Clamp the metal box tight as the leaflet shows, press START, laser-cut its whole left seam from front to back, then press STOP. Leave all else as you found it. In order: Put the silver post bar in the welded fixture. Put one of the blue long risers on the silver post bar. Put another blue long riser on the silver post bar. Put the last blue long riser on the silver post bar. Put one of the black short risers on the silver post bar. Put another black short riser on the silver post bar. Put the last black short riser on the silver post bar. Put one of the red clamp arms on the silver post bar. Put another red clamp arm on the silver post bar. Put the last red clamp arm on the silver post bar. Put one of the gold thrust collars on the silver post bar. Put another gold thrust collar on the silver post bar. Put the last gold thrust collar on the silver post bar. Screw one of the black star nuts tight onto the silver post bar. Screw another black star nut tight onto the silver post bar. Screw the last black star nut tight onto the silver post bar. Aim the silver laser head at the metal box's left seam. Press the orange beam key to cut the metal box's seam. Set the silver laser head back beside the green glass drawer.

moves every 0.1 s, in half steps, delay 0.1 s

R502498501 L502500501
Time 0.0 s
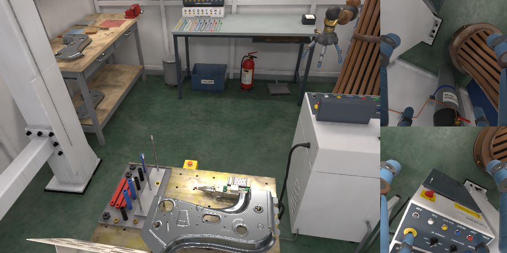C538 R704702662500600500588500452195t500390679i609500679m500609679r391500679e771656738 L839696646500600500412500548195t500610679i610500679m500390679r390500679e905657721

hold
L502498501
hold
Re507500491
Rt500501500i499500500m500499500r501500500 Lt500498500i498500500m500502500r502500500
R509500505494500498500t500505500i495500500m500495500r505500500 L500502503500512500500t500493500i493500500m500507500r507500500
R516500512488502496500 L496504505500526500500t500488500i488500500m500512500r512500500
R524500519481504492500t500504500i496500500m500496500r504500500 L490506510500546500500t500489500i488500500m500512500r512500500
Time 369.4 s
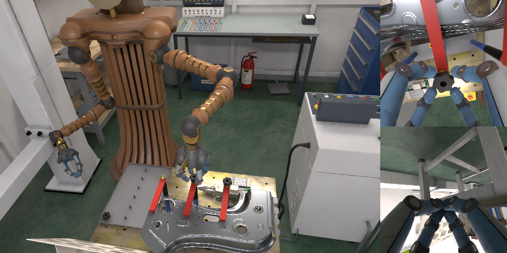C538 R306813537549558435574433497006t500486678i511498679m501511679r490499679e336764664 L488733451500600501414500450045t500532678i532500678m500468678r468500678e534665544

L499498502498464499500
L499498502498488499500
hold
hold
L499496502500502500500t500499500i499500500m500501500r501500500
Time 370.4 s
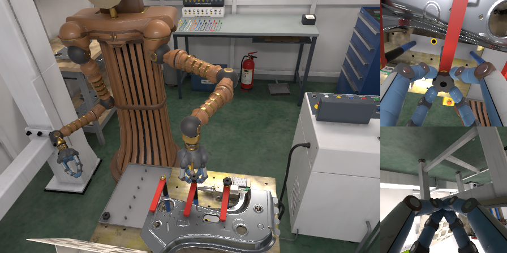C538 R306813537550558435574433497006t500486678i511498679m501511679r490499679e336764664 L488733451500600500427500431038t500528679i529500679m500471679r472500679e534665544

L498498503500526500500t500497498i493500497m500506497r506500497e497498495
L499498502500550500500t500493496i487500494m500512494r511500494
L499498502500572500500t500491496i485500494m500513494r512500494e497496495
L499496502500586500500t500491496i485501493m501514493r514500493
L498496503500592500500t500490495i483501492m501516492r515499492e500492500
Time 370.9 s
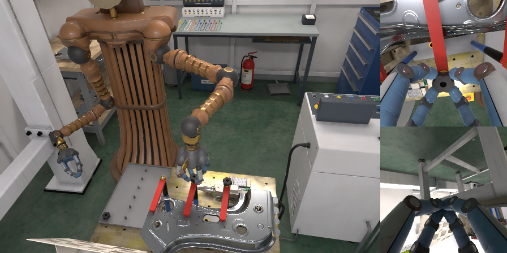C538 R306813537550558435574433497006t500486678i511498679m501511679r490499679e336764664 L488733451500600501403500477035t500527678i528499678m499473678r474500678e534664544

L498496503499592502500
L498496503500592500500e497496495
L498496503500594500500
L496496502500594500500e497492495
L496496502500592500500
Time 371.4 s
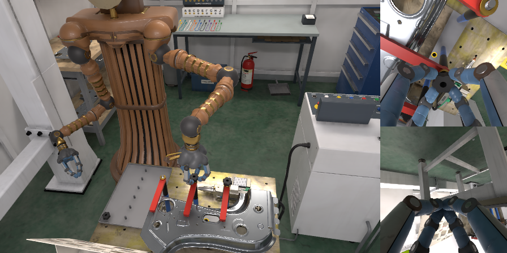C538 R306813537550558435574433497006t500486678i511498679m501511679r490499679e336764664 L488733451500600500421500562034t500527677i528499678m499473678r474500678e535663544

L496496502500592500500
L496496502502594501500e495494493
L498496503502594501500
L496496502500592500500
Rr504500498 L496496502500592500500i484503492m503516492e498496499
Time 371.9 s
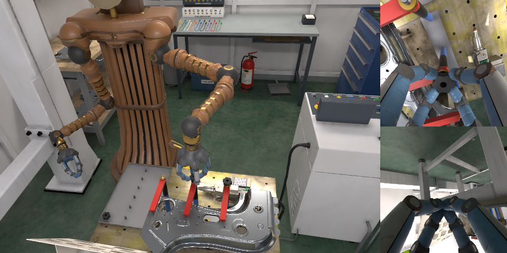C538 R306813537550558435574433497006t500486678i511498679m501511679r490499679e336764664 L488733451500600500498500600034t500527678i527499678m499473678r474500678e534662544

L496496502500594500500
L498496503500594500500e498498499
L496496505500592500500
L496496505500592500500e498498499
L496496505500594500500
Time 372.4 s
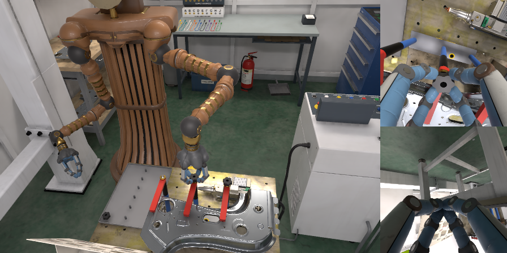C538 R306813537550558435574433497006t500486678i511498679m501511679r490499679e336764664 L488734451500600500577500564034t500527678i527500678m499473678r473500678e535661544

L496496505500594500500e497494495
L496496505500592500500m503515493r516498493
L498496503500592500500
L498496503500592500500e497496495
Re500500497 L496496505500592500500
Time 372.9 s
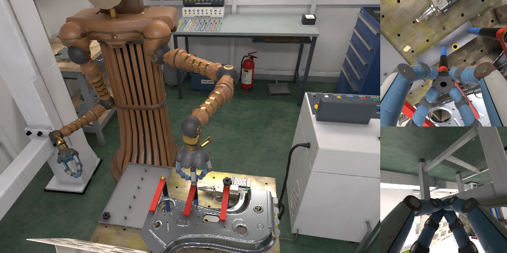C538 R306813537549558435574433497006t500486678i511498679m501511679r490499679e336765664 L488734451500600500598500480034t500527678i528500678m500473678r474500678e534660544

L496496505500594500500
L498496503500594500500
L499496504500592500500
L499496504500592500500e497498495
L499496504500592500500
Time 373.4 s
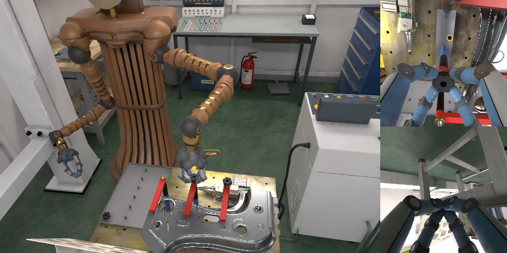C538 R306813537550558435574433497006t500486678i511498679m501511679r490499679e336764664 L488734451500600500546500411034t500527678i528501678m500474678r474500678e534660544

L498496503500592500500e498496499
L499496502500590500500i483500491m501514493
L499496502500578500500
L499496502500558500500e498498499
L499496502500530500500
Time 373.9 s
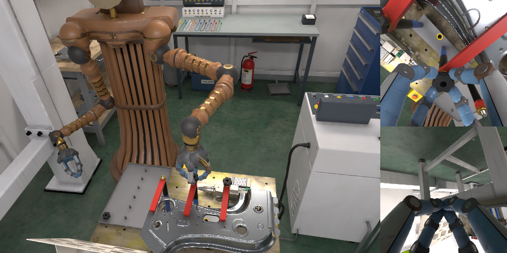C538 R306813537550558435574433497006t500486678i511498679m501511679r490499679e336764664 L488734451500600501472500404034t500527678i528500678m500473678r474500678e534660544

L499496502500510500500
Lt499492496i485500493m501512494r512499494
Lt499494498i488501495m500510496r509499496
Lt500495498i491500496m500507497r507499497
Lt500498499i497500499m500503499r503500499
Lt500500499i500500499m500500499r500500499
Lt500501500i501500500m500499500r499500500
L498498503500496500500t500502500i501500500m500499500r498500500
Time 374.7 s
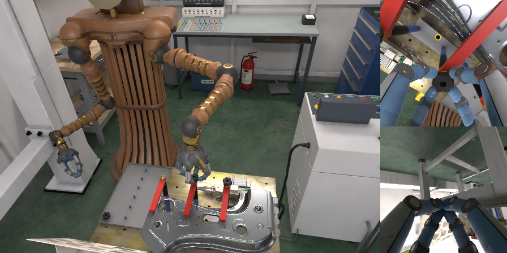C538 R306813537550558435574433497006t500486678i511498679m501511679r490499679e336765664 L488734451500600501468501405038t500529678i530500678m500471678r473500678e534659544

Rr504501498 L498496503500472500500i501500500m500499500r499500500
L499496502498446499500
L499498502498426499500e498502499
L498498503500414500500m500500499
L498498503500410500500e497500495
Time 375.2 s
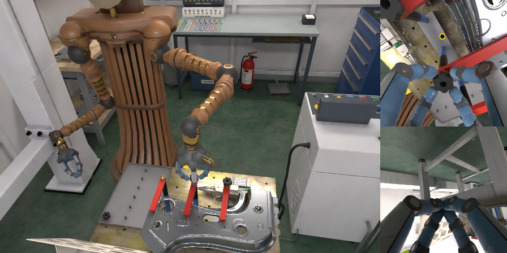C538 R306813537550557435574433497006t500486678i511498679m501511679r490499679e336763663 L488733451500600500521500402040t500530678i531500679m500470678r471500678e534660544

L498500503500408500500i501500500m500499500r498500500
L499496502500408500500e498502499
L500496503500408500500
L498498503500410500500t500501500e497498495
L498498503500410500500m500499500r499500500
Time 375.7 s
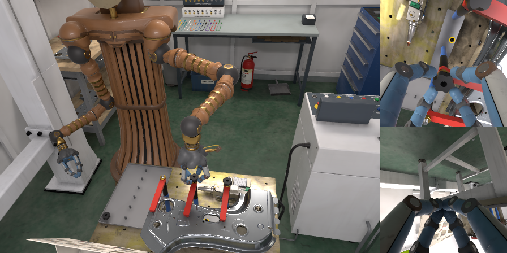C538 R306813537550558435574433497006t500486678i511498679m501511679r490499679e336765664 L488734451500600500589500454041t500530678i531500679m500470678r470500678e535660544

L499496502500408500500
L499496502500408500500m500498500r499500500e495504493
L498498503501408498500t500501501m500499501
L498498503501408498500m500499501e497500498
L499500502500410500500
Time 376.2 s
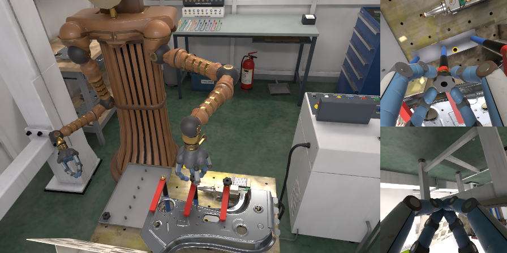C538 R306813537550557435574433497006t500486678i511498679m501511679r490499679e336764664 L488734451500600500592500540044t500532679i531500679m500468679r469500678e534661544

L499496502500410500500i501500500e498502499
L499498502500408500500
L499496502500408500500e498502499
L499498502500410500500
L499496502500410500500e498502499
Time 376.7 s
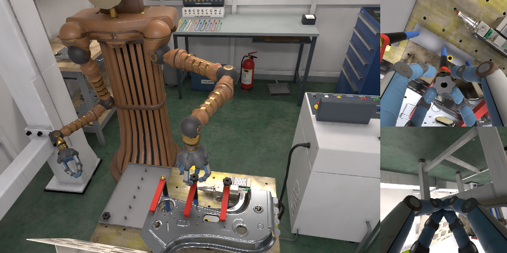C538 R306813537550558435574433497006t500486678i511498679m501511679r490499679e336764664 L488733451500600500528500596045t500532679i532500679m500468679r468500678e534662544

L498498503500408500500
L499496502500408500500e498504499
L499498502500408500500
L499498502500408500500e498502499
L498498503500410500500
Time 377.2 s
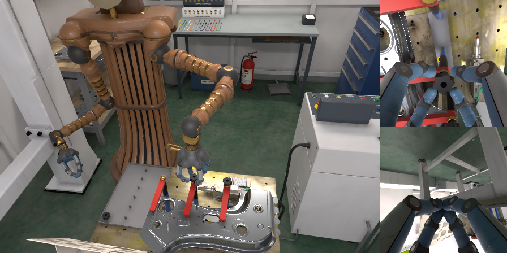C538 R306813537550558435574433497006t500486678i511498679m501511679r490499679e336764664 L488734451499600500443499582045t500532679i532500679m500468679r468500678e534663544

L499496504500410497500e498504499
L498498503500408500500e497502495
L499498502500408500500
L499496502500410500500
L498498503500410500500e498504499
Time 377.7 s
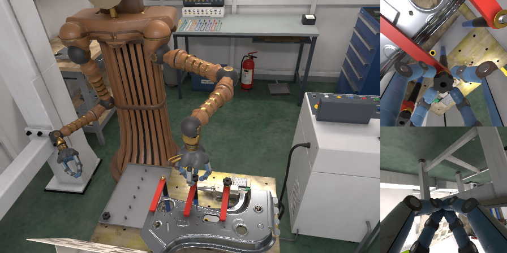C538 R306813537550558435574433497006t500486678i511498679m501511679r490499679e336764664 L488733451500600501400500509045t500532679i532500679m500468679r468500678e534664544

L498498503498408499500
L499496502498410499500e498506499
L498498503500420500500
L499498502500436500500e498502499
L499498502500464500500
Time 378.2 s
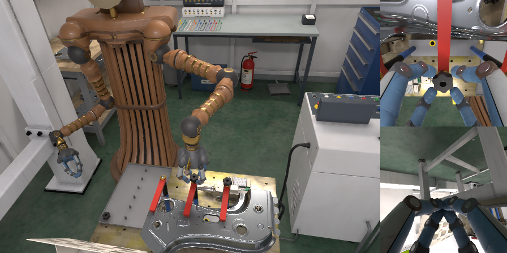C538 R306813537550558435574433497006t500486678i511498679m501511679r490499679e336764664 L488734451500600500423500436045t500532679i532500679m500468679r468500678e534665544

hold
hold
Lt500498500i499500500m500502500r501500500
Lt500495500i496500500m500505500r504500500
Lt500495500m500505500
Lt500495500i495500500m500505500r504500500
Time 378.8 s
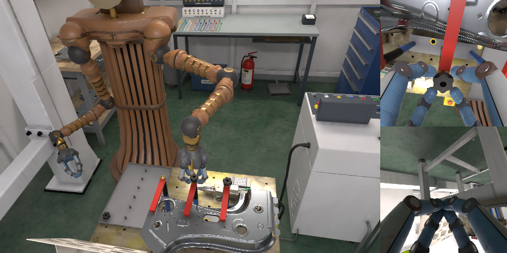C538 R306813537550558435574433497006t500486678i511498679m501511679r490499679e336764664 L488734451500600500426500433039t500529679i531500679m500470679r470500678e534665544

Lt500499499i495500500m500501499r504500500
L498498503500504500500t500500499i501500500r504500500
L498498503500526500500t500496498i496500498m500506498r503500499
L499498502500550500500t500491497i489500495m500513495r509500496
L499498502500572500500t500487494i482501491m500519492r514500492e497492495
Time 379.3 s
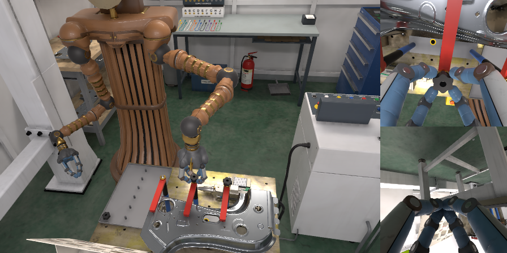C538 R306813537550558435574433497006t500486678i511498679m501511679r490499679e336764664 L488734451500600500417500444036t500528679i530499679m500472679r473500679e534665544

L499498502500586500500t500486494i481501491m501519491r516499491
L499498502498592499500t500487494
L498496503500592500500e498498499
L499496502500592500500
L499496502500594500500e497494495
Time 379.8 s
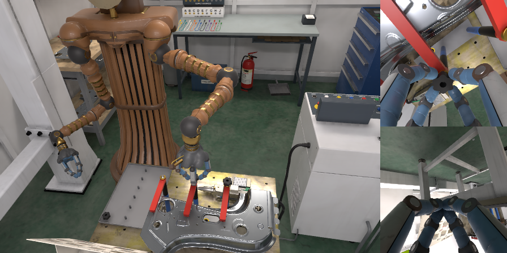C538 R306813537550558435574433497006t500486678i511498679m501511679r490499679e336764664 L488734451500600501403500523034t500526679i528499679m499473679r474500678e534664544

L498496503500594500500
L496496502500592500500e497492495
L496496502499592502500
L496496502499594502500i483503491m502519491e497496495
L496496502500594500500
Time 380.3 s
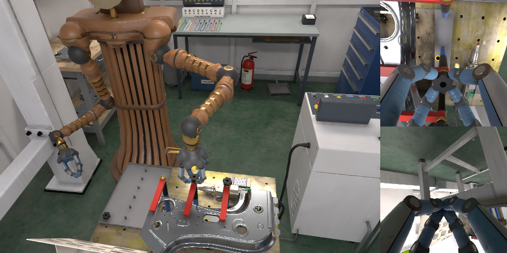C538 R306813537550558435574433497006t500486678i511498679m501511679r490499679e336764664 L488734451500600500457500590034t500526679i527499678m499473679r474500678e535662545

L496496502500592500500
L496496502500592500500e497496495
L496496502500594500500
L496496502500594500500e498496499
L496496502500592500500m503519491r516498492
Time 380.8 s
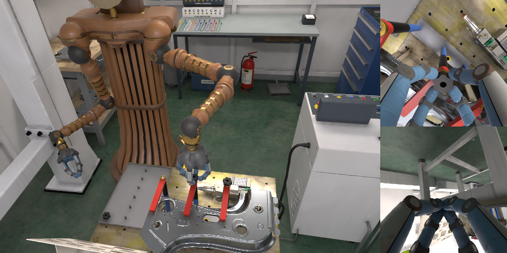C538 R306813537550558435574433497006t500486678i511498679m501511679r490499679e336764664 L488734451500600500544500590034t500526679i527500678m499473679r474500678e535661544

L495496503500592500500e498498499
L495496503500594500500
L496496505500594500500e497498495
L496496505500592500500
L496496505500592500500e497496495
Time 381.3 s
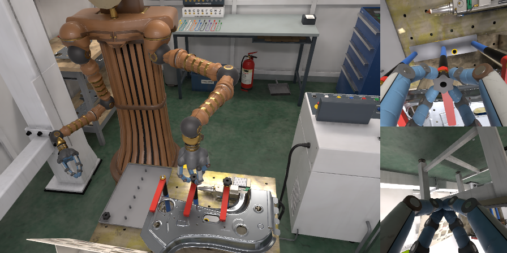C538 R306813537550558435574433497006t500486678i511498679m501511679r490499679e336764664 L488734451500600500597500522034t500526679i527500678m500473679r474500678e534661544

L496496505502594501500
L496496505500594500500e497498495
L496496505500592500500
L496496505500592500500e498500499
L496496505500592500500
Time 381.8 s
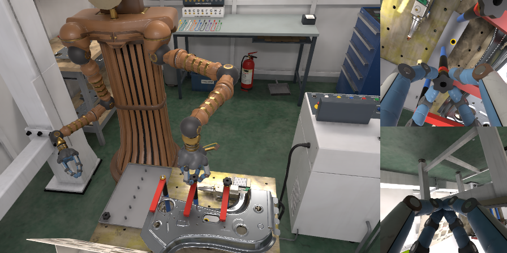C538 R306813537549558435574433497006t500486678i511498679m501511679r490499679e336764664 L488734451500600500579500438034t500527679i528500678m500473679r474500678e534660544

L496496505500592500500e498500499
L499496504502594501500
L499496504500594500500e497500495
L499496504500590500500
L499496504500576500500e497496495
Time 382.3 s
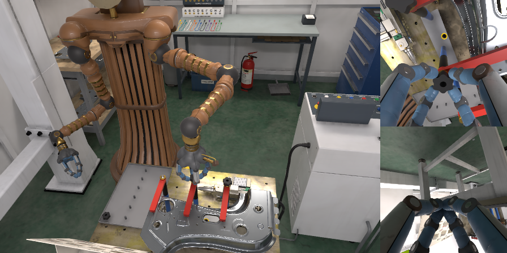C538 R306813537550558435574433497006t500486678i511498679m501511679r490499679e336764664 L488734451500600500501500400034t500527679i528501679m501473679r474500678e534660544

L498496503500558500500
L498496503500532500500
hold
hold
hold
